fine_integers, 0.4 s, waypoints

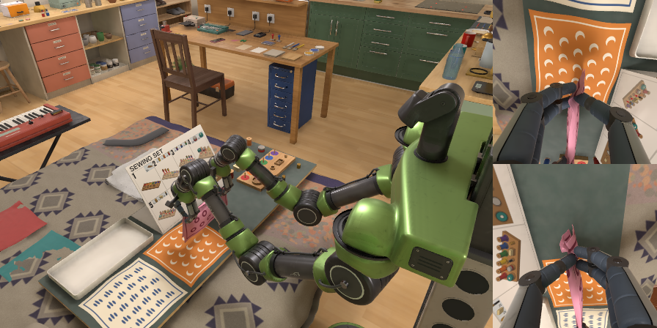R 733 -92 143, 0 0 -100, -100 2 0, 0, tips 0 -6 142, 12 7 145, -12 8 145. L 740 99 145, -3 0 -100, 100 -2 -3, 0, tips 0 6 141, 12 -6 144, -12 -6 144. Base. Camera 9 783 1042, 47 -68 -56, -83 -56 -1
73313,-9249,14345,21950,-22414,11,0,0,-649,14233,1152,674,14459,-1151,764,14488,73967,9922,14533,-22289,-21768,333,0,0,648,14111,1151,-643,14398,-1152,-586,14377,0,0,0

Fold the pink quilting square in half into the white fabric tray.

73363,-9214,14395,21935,-22412,21,0,0,1041,13328,1152,-644,13846,-1151,-632,13849,73991,10021,14510,-22282,-21764,331,0,0,-751,13386,1152,634,13806,-1151,576,13834,592,12219,0
